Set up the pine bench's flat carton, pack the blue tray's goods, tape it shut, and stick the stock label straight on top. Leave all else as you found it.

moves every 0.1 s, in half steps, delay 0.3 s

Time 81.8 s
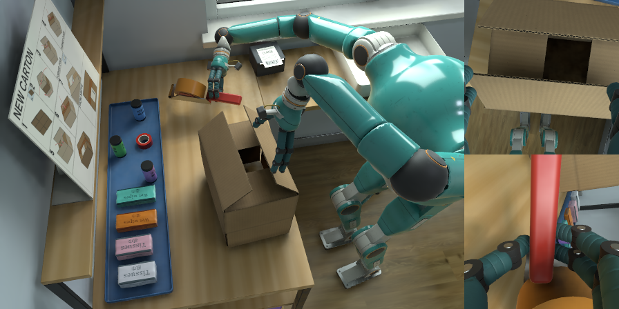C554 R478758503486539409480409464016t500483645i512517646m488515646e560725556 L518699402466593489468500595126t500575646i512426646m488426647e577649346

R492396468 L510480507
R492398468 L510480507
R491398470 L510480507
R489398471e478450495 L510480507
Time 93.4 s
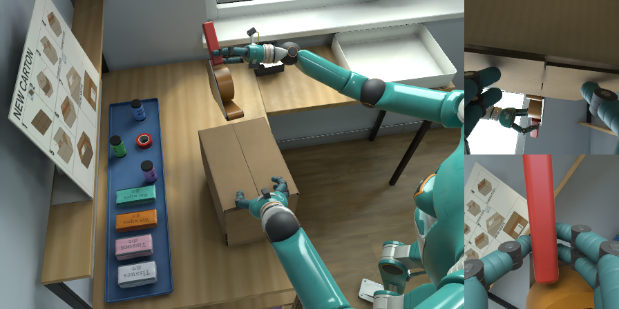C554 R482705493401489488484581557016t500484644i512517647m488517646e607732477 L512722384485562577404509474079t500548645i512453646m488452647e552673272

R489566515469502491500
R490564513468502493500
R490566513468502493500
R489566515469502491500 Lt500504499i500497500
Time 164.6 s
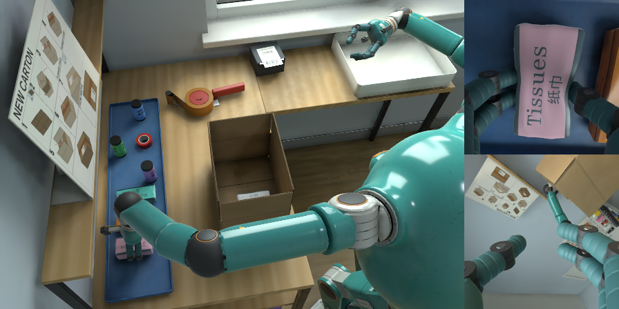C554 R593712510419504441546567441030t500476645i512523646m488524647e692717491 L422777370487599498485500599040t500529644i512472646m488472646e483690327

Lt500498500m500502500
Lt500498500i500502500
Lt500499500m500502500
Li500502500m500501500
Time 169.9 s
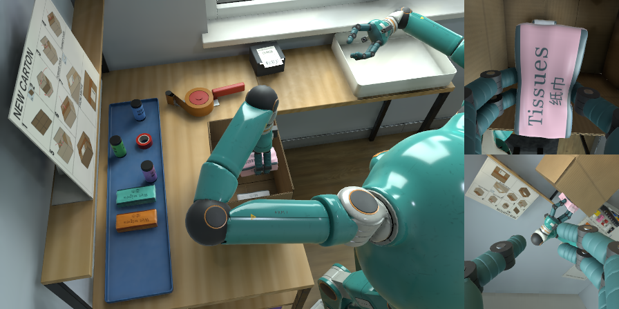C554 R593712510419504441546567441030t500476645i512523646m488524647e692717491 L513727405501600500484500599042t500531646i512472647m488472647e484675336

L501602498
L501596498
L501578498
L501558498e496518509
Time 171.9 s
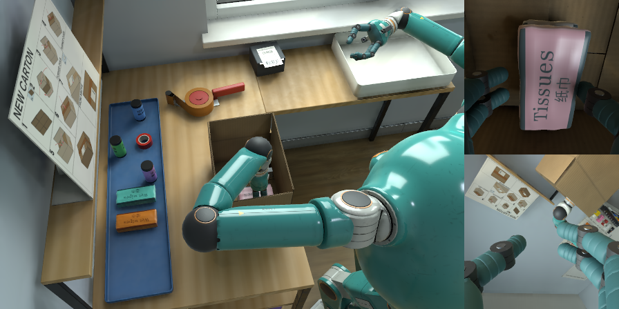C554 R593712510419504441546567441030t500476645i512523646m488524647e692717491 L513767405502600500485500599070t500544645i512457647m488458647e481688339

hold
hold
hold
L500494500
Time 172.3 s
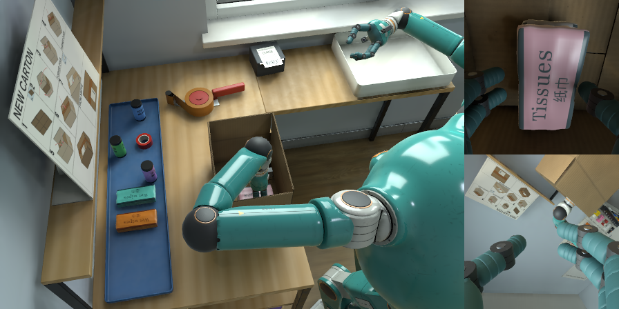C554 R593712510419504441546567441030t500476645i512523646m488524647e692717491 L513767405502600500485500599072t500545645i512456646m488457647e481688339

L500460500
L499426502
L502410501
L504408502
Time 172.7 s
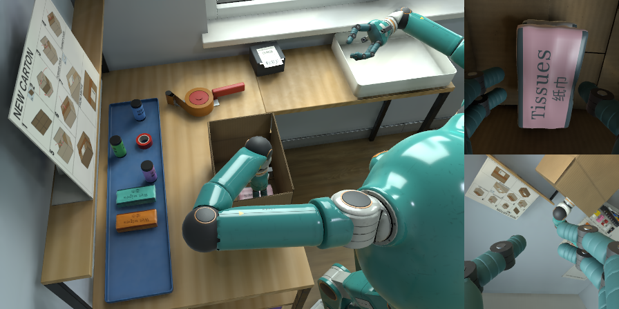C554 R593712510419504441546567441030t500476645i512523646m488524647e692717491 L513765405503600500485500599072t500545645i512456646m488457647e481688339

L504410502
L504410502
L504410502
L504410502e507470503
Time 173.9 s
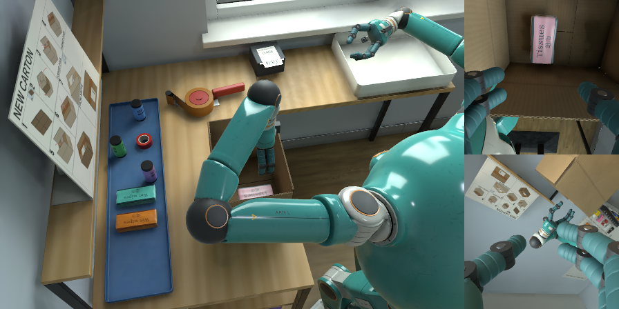C554 R593712510419504441546567441030t500476645i512523646m488524647e692717491 L515717405502600500485500599072t500545645i512456646m488457647e485671337

L393506510498498504500
L393506510
L395504511500500504500
L396506509
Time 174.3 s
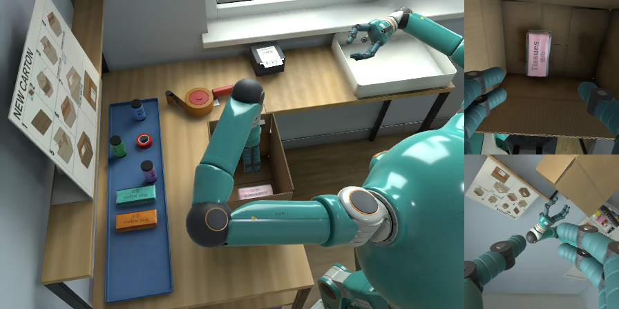C554 R593712510419504441546567441030t500476645i512523646m488524647e692717491 L503717407502600500484500599072t500545645i512456646m488457647e484673335

L399514506500500504500
L400524500500500504500
L407540488499500506500
L415554480
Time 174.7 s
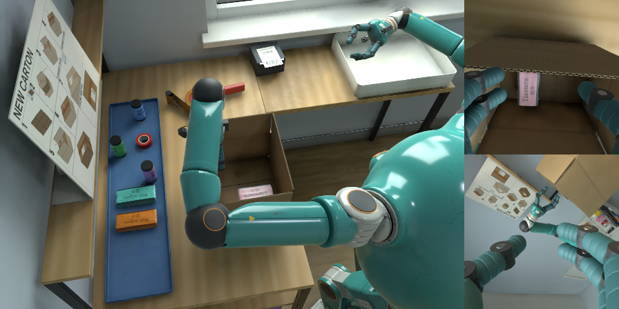C554 R593712510419504441546567441030t500476645i512523646m488524647e692717491 L480718409501600500484500599072t500545645i512456646m488457647e484675335

L420562474498500504500
L425564472498500504500e499512493
L426568470499500506500e500510491
L428566471
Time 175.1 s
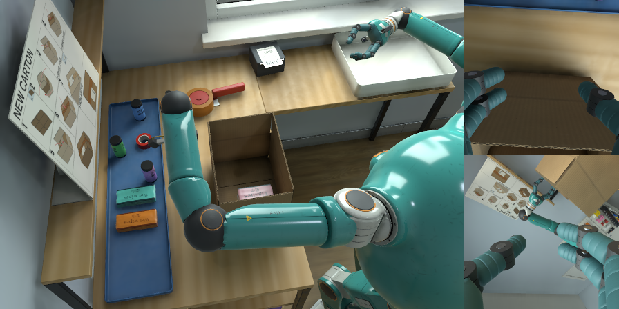C554 R593712510419504441546567441030t500476645i512523646m488524647e692717491 L460728406498600500484500599072t500545645i512456646m488457647e483678335

L428566471500500504500
L426568470
L426568470500500504500
L433562473
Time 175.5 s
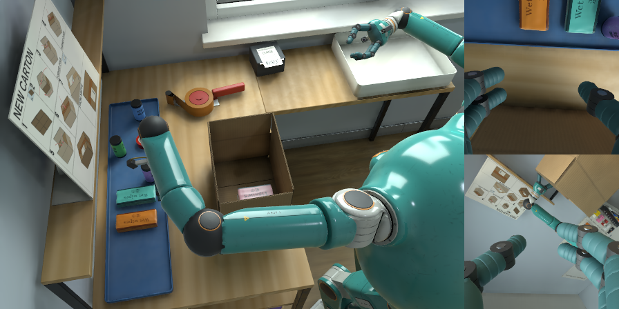C554 R593712510419504441546567441030t500476645i512523646m488524647e692717491 L444743400496600499484500599072t500545645i512456646m488457647e482682334

L460536482498500504500
L487512494
hold
hold
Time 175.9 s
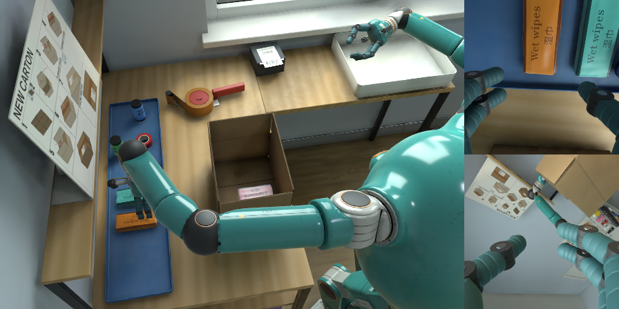C554 R593712510419504441546567441030t500476645i512523646m488524647e692717491 L429756394494600499484500599072t500545645i512456646m488457647e481688337

L482534496
L464566493
L461578494501502503500
L467572495
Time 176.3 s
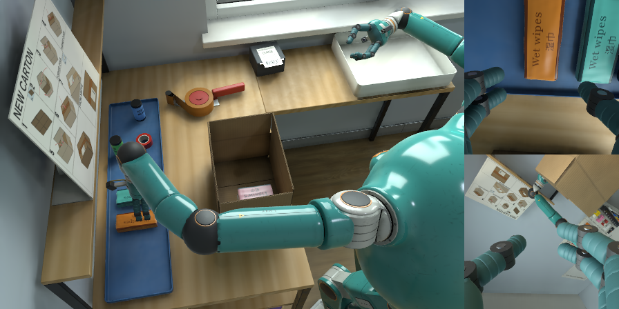C554 R593712510419504441546567441030t500476645i512523646m488524647e692717491 L427759394493600499484500599072t500545645i512456646m488457647e480690339

L482562496
L492550499
L498528499
hold
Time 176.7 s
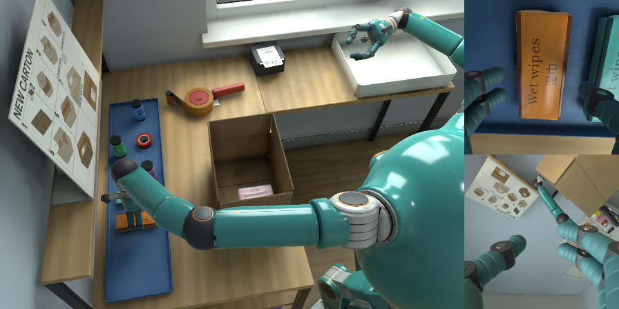C554 R593712510419504441546567441030t500476645i512523646m488524647e692717491 L421774393493600499485500599072t500545645i512456646m488457647e480697344

hold
hold
hold
Lt500491500i500509500m500508500
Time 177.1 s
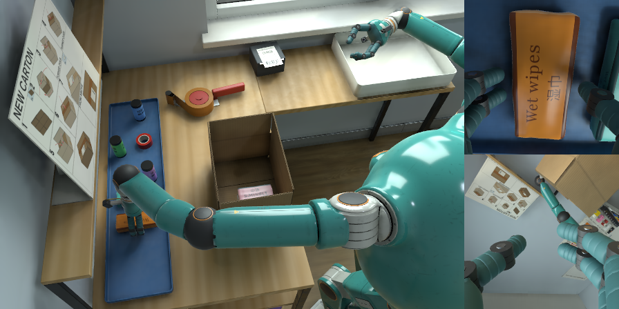C554 R593712510419504441546567441030t500476645i512523646m488524647e692717491 L420779393492600499485499599072t500545645i512456646m488457647e479701346

Lt500488500i500512500m500512500
Lt500488500i500512500m500512500
Lt500488500i500512500m500512500
Lt500497500i500502500m500502500
Lt500494499i500505500m500505499
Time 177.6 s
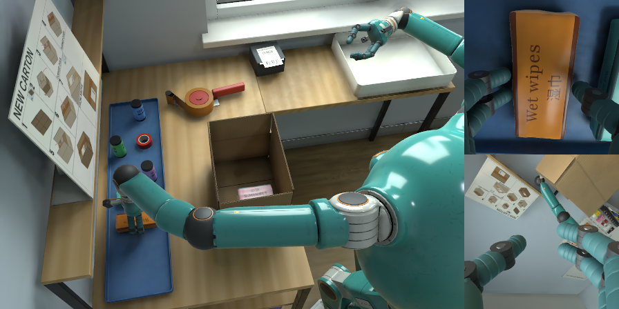C554 R593712510419504441546567441030t500476645i512523646m488524647e692717491 L420779393492600499485499599056t500537646i512464647m488464647e479701346

Lt500490498i500508499m500508498
Li500509498m500509498
Lt500491498m500508498
Lt500492498i500507499m500508499
hold
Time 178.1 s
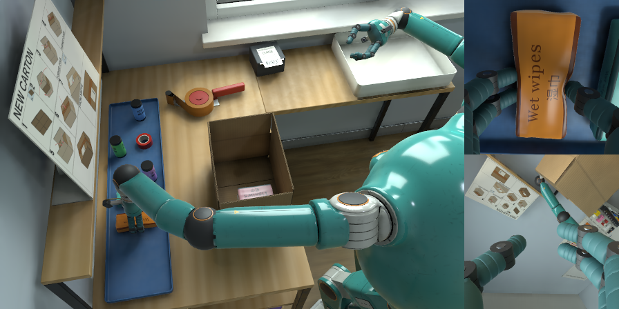C554 R593712510419504441546567441030t500476645i512523646m488524647e692717491 L420779393492600499485499599042t500530645i512471647m488471647e479700346

Lt500493498i500506499
Lt500493498i500506499m500506499
Lt500494499i500505499m500505499
Lt500496499i500504499m500503499
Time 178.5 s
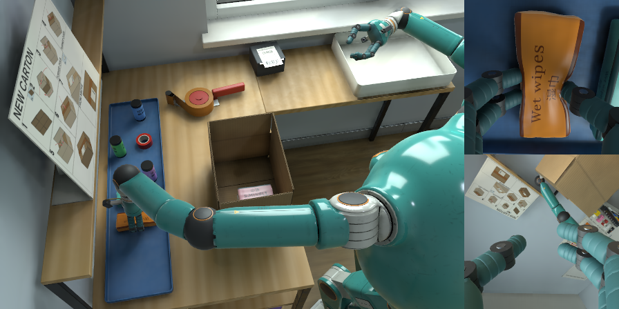C554 R593712510419504441546567441030t500476645i512523646m488524647e692717491 L420779393492600499485499599033t500525645i512475646m488476646e479701346

Lt500498500i500502500m500502500
Lm500501500
Lt500499500i500501500
L504476502
L513432506m500501500
L526402511501500498500t500498500i500501500
L542400518
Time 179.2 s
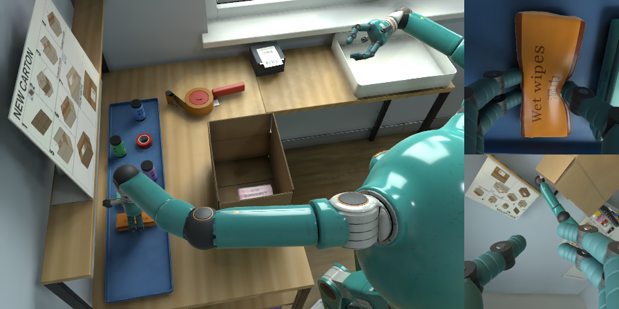C554 R593712510419504441546567441030t500476645i512523646m488524647e692717491 L420778393492600499485500599034t500526645i512475647m488476647e479701346

L550408526500500496500e505454485
L551408529e507454488
L553408529500498496500
L553406529502498496500t500498499
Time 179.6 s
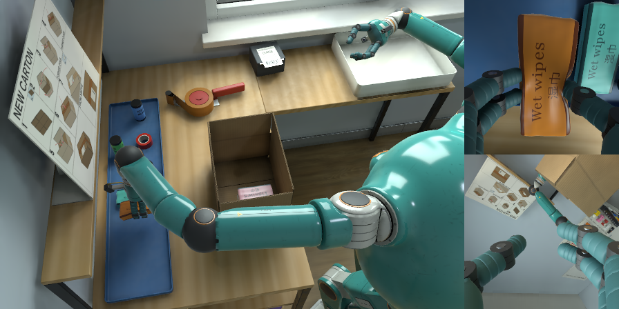C554 R593712510419504441546567441030t500476645i512523646m488524647e692717491 L428756396493600500485499599036t500527646i512474647m488475647e480689340

L553412528501500494500
L551406529
L556412531500500496500
L568424534500500496500t500496499
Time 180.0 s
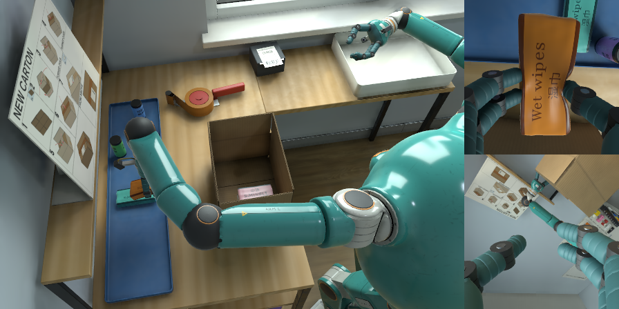C554 R593712510419504441546567441030t500476645i512523646m488524647e692717491 L440736402496600500484499599036t500528646i512474647m488475647e482682338

L581442535500500496500t500495499i500503499m500503499
L591464535
L599482534502500496500
L602492536e502490512
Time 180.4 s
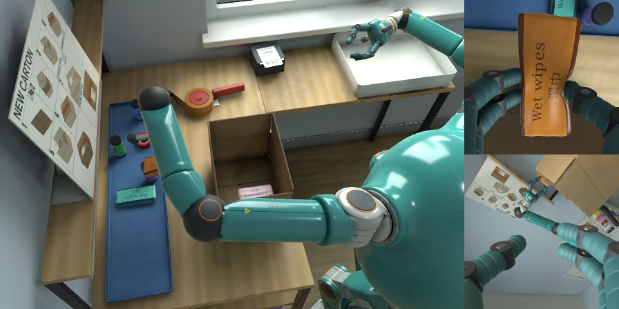C554 R593712510419504441546567441030t500476645i512523646m488524647e692717491 L455720409498600500485500599036t500528646i512474647m488475647e482677341

L604494537502500496500t500497500i500502500m500502500e502486520
L604496537
L605496535500500496500
L604496537t500497499
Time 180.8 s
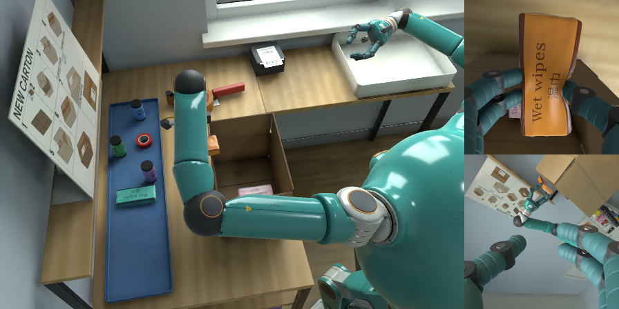C554 R593712510419504441546567441030t500476645i512523646m488524647e692717491 L474717416499600500485499599035t500527646i512475647m488476647e483676342

L602496536502500496500
L602496536502500496500
L580496526m500502499
L538498512i500502499
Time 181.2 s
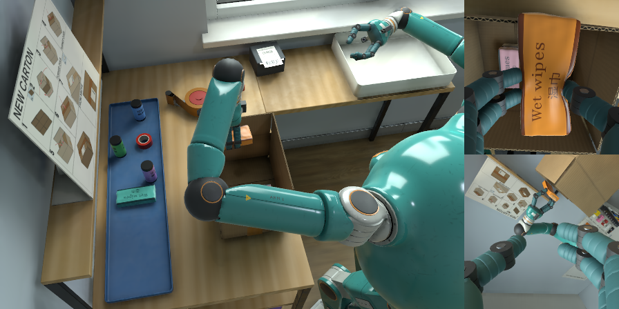C554 R593712510419504441546567441030t500476645i512523646m488524647e692717491 L500716424501600500485500599036t500527646i512474647m488475647e483674352

hold
L498500499
L498500499501500498500
hold
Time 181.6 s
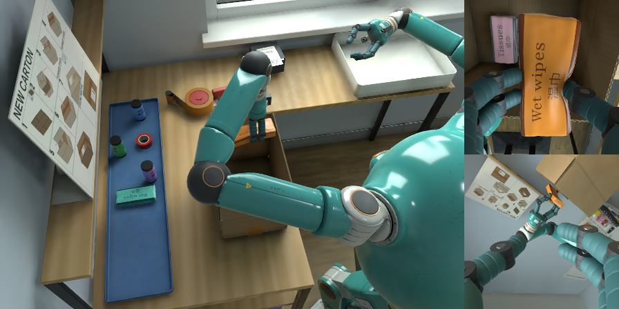C554 R593712510419504441546567441030t500476645i512523646m488524647e692717491 L510716428501600501485500599036t500527646i512474647m488475647e483673359

Li500502500
hold
hold
hold
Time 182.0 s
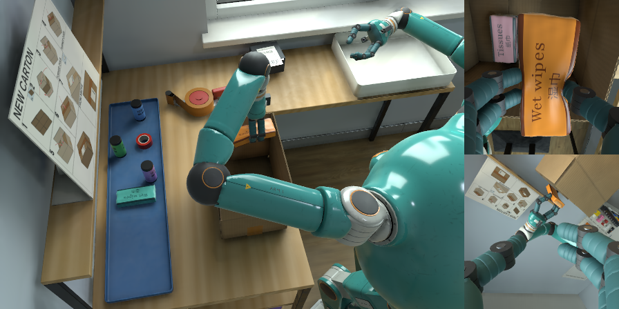C554 R593712510419504441546567441030t500476645i512523646m488524647e692717491 L510716428502600501484499599036t500527646i512474647m488475647e483673358

L500542500e497510497
L500588500e492528494
L500606500e492534494
L500602500
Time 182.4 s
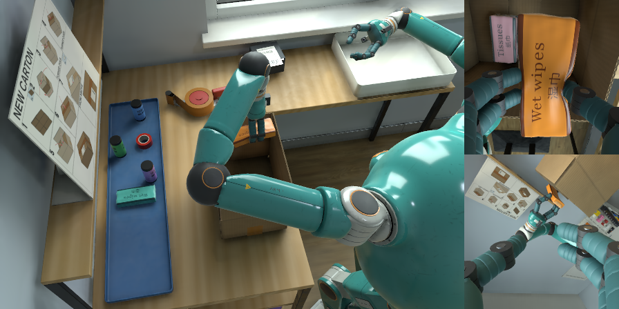C554 R593712510419504441546567441030t500476645i512523646m488524647e692717491 L510719428502600501484499599036t500527646i512474647m488475647e483674358

L503604499501502498500
L503604499
L500604500
L500602500
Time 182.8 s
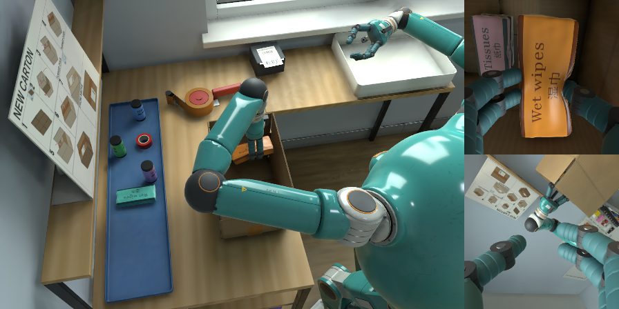C554 R593712510419504441546567441030t500476645i512523646m488524647e692717491 L510742428503600501485500599036t500527646i512474647m488475647e481683357

L501598498500500500500
L501592498
L500576500e500530509
L500554500
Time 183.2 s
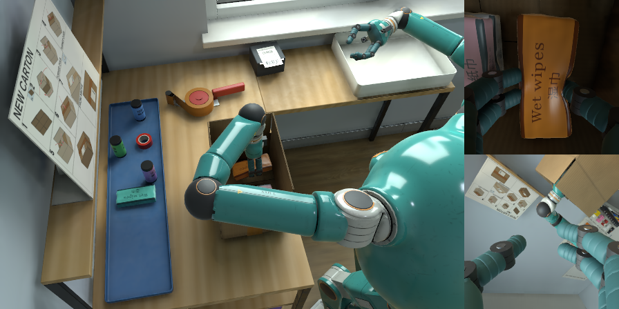C554 R593712510419504441546567441030t500476645i512523646m488524647e692717491 L510765428503600500485500599036t500527646i512474647m488475647e480693359

L500526500
hold
hold
L500500500
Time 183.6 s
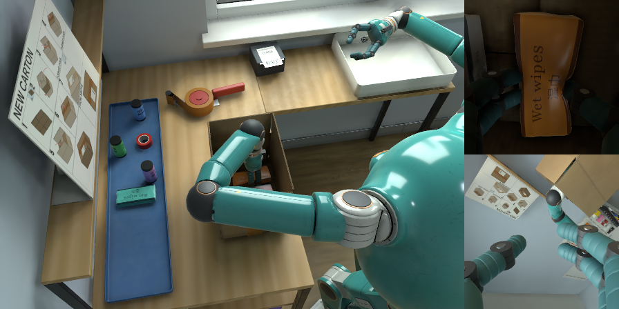C554 R593712510419504441546567441030t500476645i512523646m488524647e692717491 L511777428504600500485500599036t500527646i512474647m488475647e480698361

L500500500
hold
hold
hold
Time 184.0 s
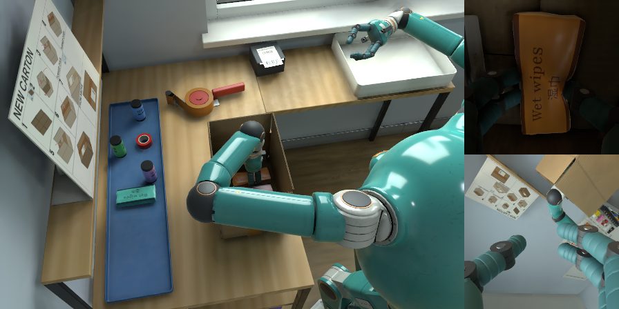C554 R593712510419504441546567441030t500476645i512523646m488524647e692717491 L510777428503600501485500599036t500527646i512474647m488475647e480698361

Lt500500499i500500499m500499500
Lt500508500i500492500m500492500
Lt500515500i500484500m500484500
Lt500515500i500484500m500484500
Lt500511500m500488500
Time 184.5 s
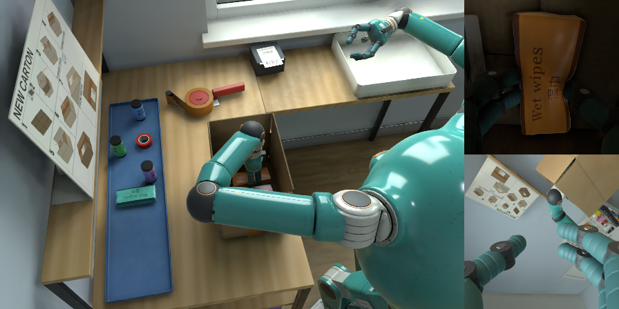C554 R593712510419504441546567441030t500476645i512523646m488524647e692717491 L510777428503600501485500599038t500528646i512473647m488474647e480698361

hold
hold
hold
hold
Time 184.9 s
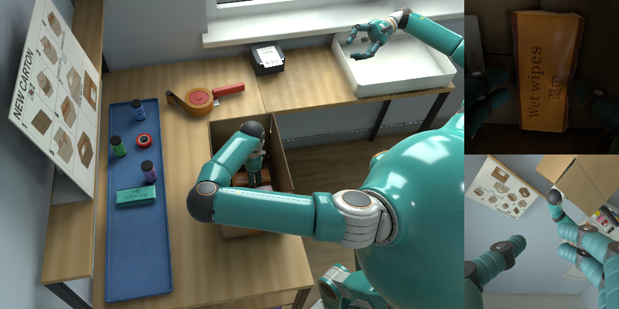C554 R593712510419504441546567441030t500476645i512523646m488524647e692717491 L510777428503600501485500599068t500543646i512458647m488458647e480698361

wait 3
L500476500
L500438500
L500412500
L503410499
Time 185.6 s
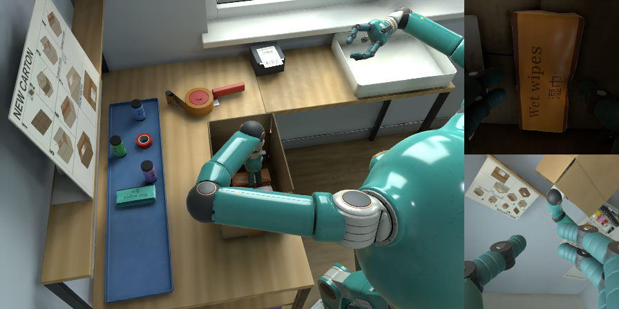C554 R593712510419504441546567441030t500476645i512523646m488524647e692717491 L510775428504600500485500599072t500545646i512456647m488456647e480698360

L502410501
L504410502
L504408502e505456498
L504408502e506458501
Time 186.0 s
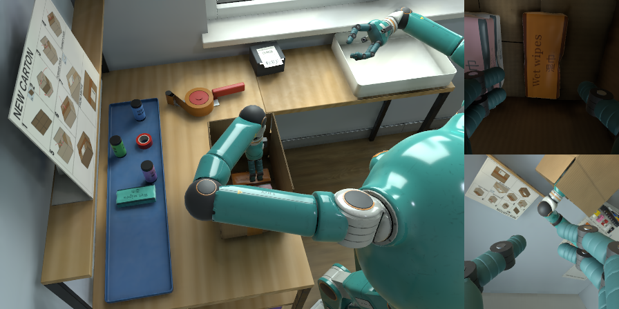C554 R593712510419504441546567441030t500476645i512523646m488524647e692717491 L511756428503600501485500599072t500545646i512456647m488456647e480689358

L502408501e506464501
L502408501e506464501
L501408503e510464507
L503410503e509466508
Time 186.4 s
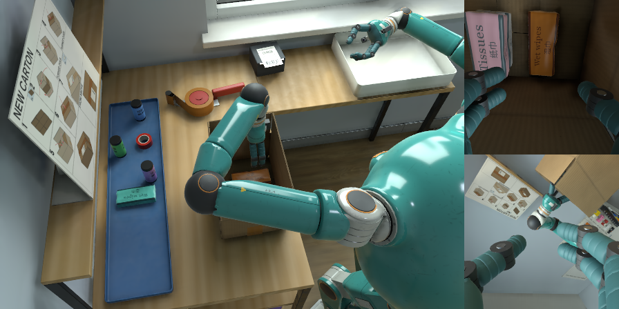C554 R593712510419504441546567441030t500476645i512523646m488524647e692717491 L511736428503600501485500599072t500545646i512456647m488456647e481680358

L502434501
L500472500
L500496500
hold
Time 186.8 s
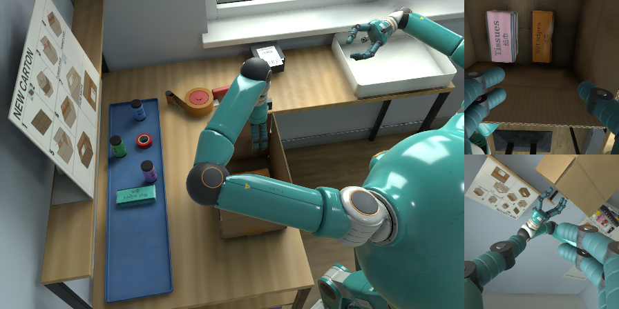C554 R593712510419504441546567441030t500476645i512523646m488524647e692717491 L512717428503600501485500599072t500545646i512456647m488456647e483673359

hold
hold
hold
hold
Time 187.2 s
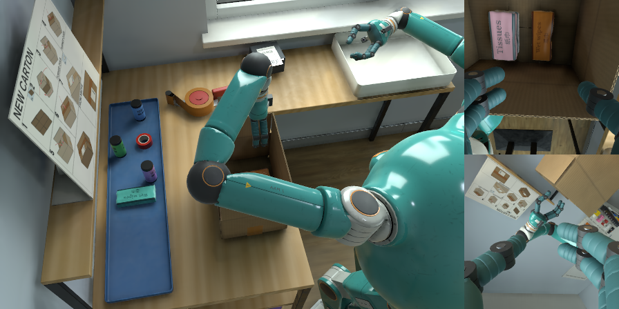C554 R593712510419504441546567441030t500476645i512523646m488524647e692717491 L512717428503600500485500599072t500545646i512456647m488456647e483673359

hold
L453502503499498502500
L408504506498498504500
L390506507498500506500
L390506507499500506500
L390506507499500506500
L391506505499500508500
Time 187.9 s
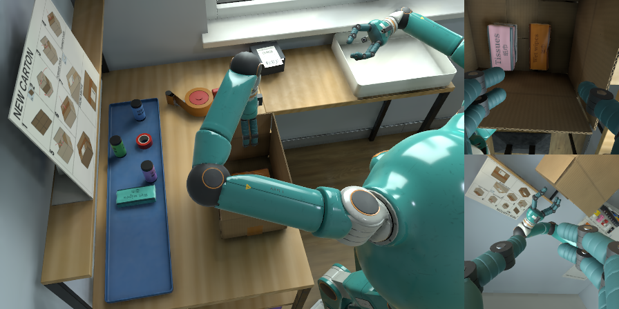C554 R593712510419504441546567441030t500476645i512523646m488524647e692717491 L499717429502600500485501599072t500545646i512456647m488456647e483675357

L393514501
L397528497499500506500
L403544488499500506500e497512497
L410554481499500506500
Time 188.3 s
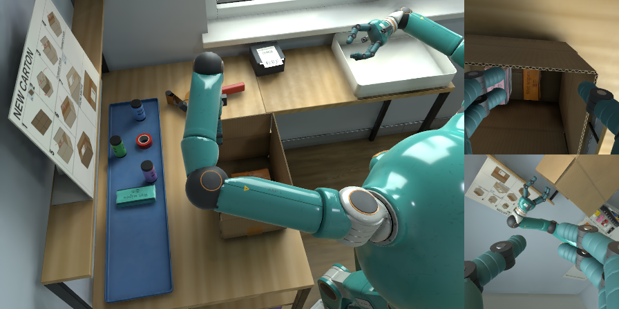C554 R593712510419504441546567441030t500476645i512523646m488524647e692717491 L476719430498600499485501599072t500545646i512456647m488456647e482677358

L415562476
L417566475500500504500
L418568473
L418566473500500504500
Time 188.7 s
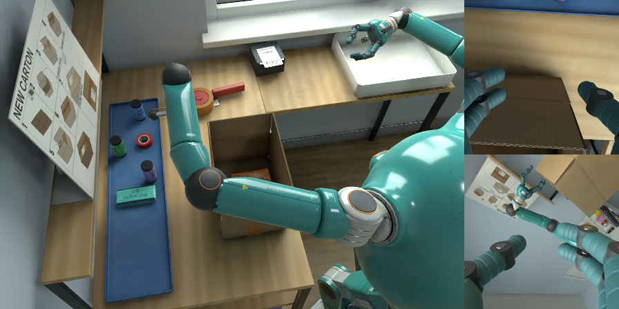C554 R593712510419504441546567441030t500476645i512523646m488524647e692717491 L455729427495600499484501599072t500545646i512456647m488456647e481681358

L417566475
L419566476500500504500
L421564476
L424558478498500504500
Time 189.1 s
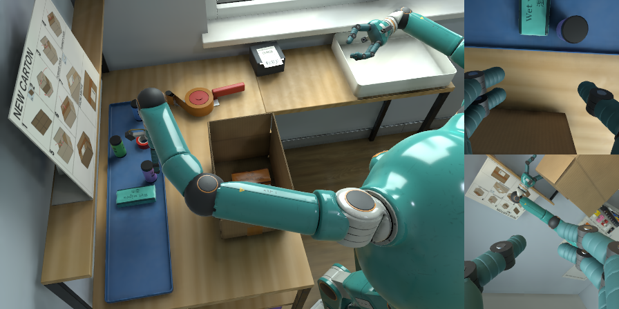C554 R593712510419504441546567441030t500476645i512523646m488524647e692717491 L437743422493600499484500599072t500545646i512456647m488456647e481688360

L452538486
L485514495
L498500499
hold
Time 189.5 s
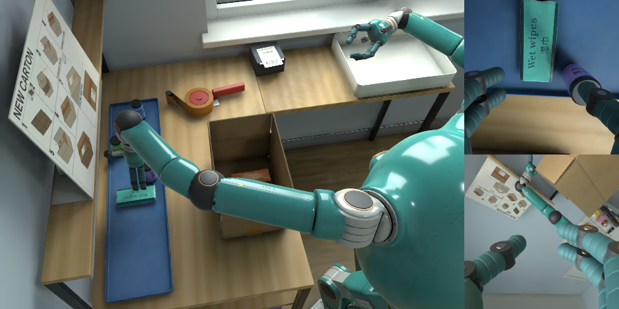C554 R593712510419504441546567441030t500476645i512523646m488524647e692717491 L420757417492600498484501599072t500545646i512456647m488456647e482696370

hold
L494536498
L491572492
L491584490
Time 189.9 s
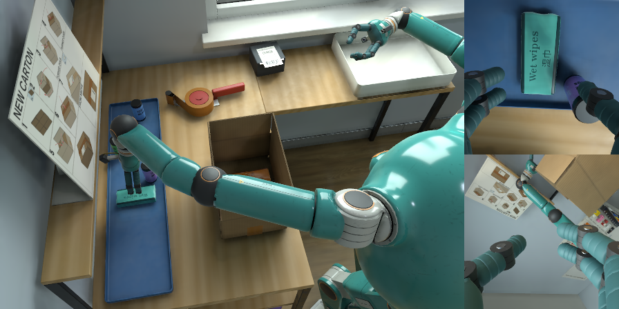C554 R593712510419504441546567441030t500476645i512523646m488524647e692717491 L419757417491600498484500599072t500545646i512456647m488456647e482696370

L491572492
L493560497
L496548500
L497528501
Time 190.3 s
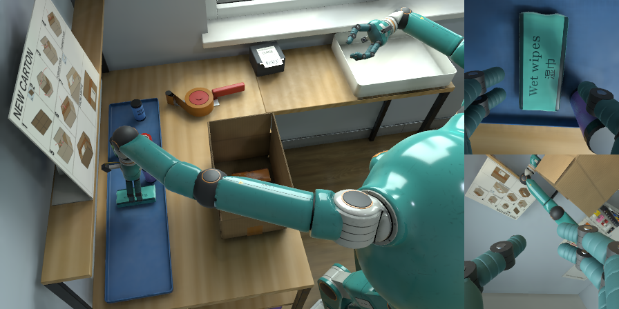C554 R593712510419504441546567441030t500476645i512523646m488524647e692717491 L418769415491600498484500599072t500545646i512456647m488456647e483703372

hold
hold
L500498500500502500500
hold
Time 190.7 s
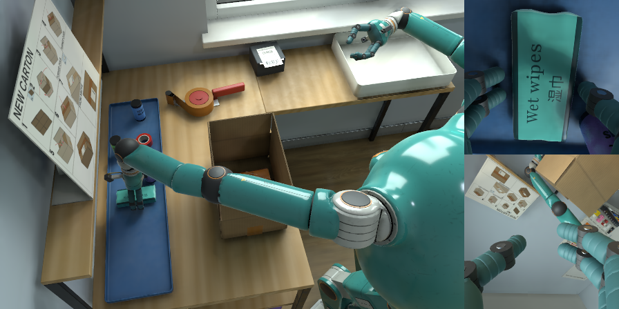C554 R593712510419504441546567441030t500476645i512523646m488524647e692717491 L417780415491600498484500599072t500545646i512456647m488456647e486710379

hold
Lt500496500i500504500m500504500
Lt500489500i500512500m500512500
Lt500489500
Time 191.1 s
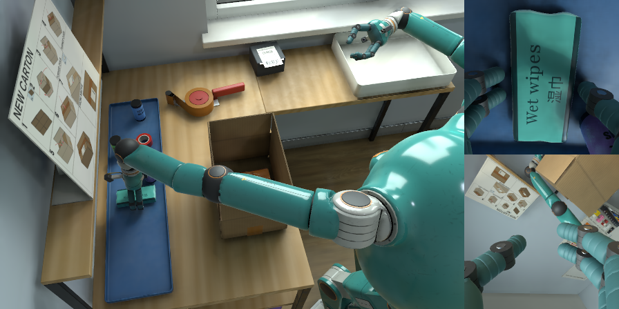C554 R593712510419504441546567441030t500476645i512523646m488524647e692717491 L417780415491600499485500599072t500545646i512456647m488456647e486710379

Lt500488500i500512500m500512500
Lt500498500i500501500m500501500
Lt500495499i500504499m500504499
Lt500491498i500507499m500507499
Lt500489497i500509498m500509498
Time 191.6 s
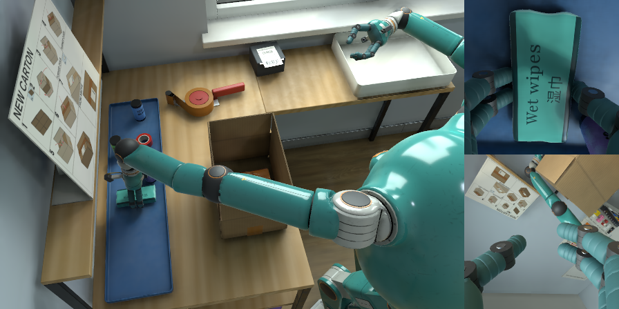C554 R593712510419504441546567441030t500476645i512523646m488524647e692717491 L417780415491600499485500599049t500534646i512468647m488468647e486710379

hold
Lt500492499i500508499m500507499
Lt500493499
Lt500493499m500506499
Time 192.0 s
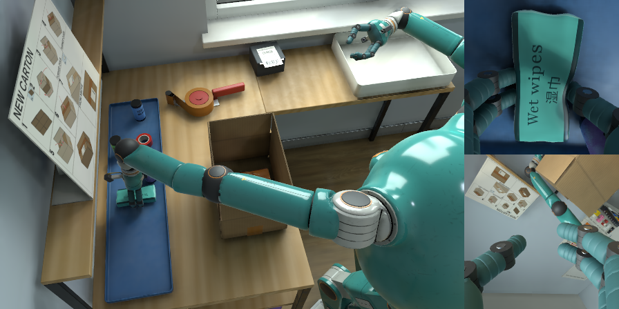C554 R593712510419504441546567441030t500476645i512523646m488524647e692717491 L417780415491600499485500599039t500528644i512472646m488472646e486710379

Lt500493498i500507499m500506499
Lm500506499
Lt500493499m500506499
Lt500493499i500506499
